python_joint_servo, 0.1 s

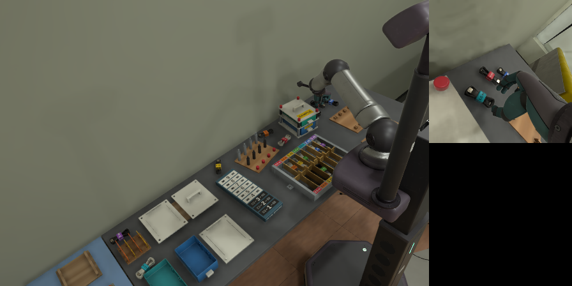R joints 24 78 -13 55 -35 26 78, 629 -407 75, 0 0 -100, 29 -96 0, 37, tips 15 21 124, 24 73 125, 6 73 125, -10 40 66, -21 39 60. Torso joints 826. Base. Camera -336 962 1298, 63 -41 -66, -63 -77 -12
arm.servo_j([0.422, 1.360, -0.221, 0.957, -0.607, 0.461, 1.357])
arm.gripper.move(0.037)
arm.move_thumb(0.015, 0.021, 0.124)
arm.move_index(0.024, 0.073, 0.125)
arm.move_middle(0.006, 0.073, 0.125)
arm.move_ring(-0.010, 0.040, 0.066)
arm.move_little(-0.021, 0.039, 0.060)
torso.move(0.826)
base.move(0.000, 0.000, 0.000)

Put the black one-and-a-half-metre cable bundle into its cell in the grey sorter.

arm.servo_j([0.418, 1.382, -0.231, 0.951, -0.608, 0.442, 1.371])
arm.gripper.move(0.038)
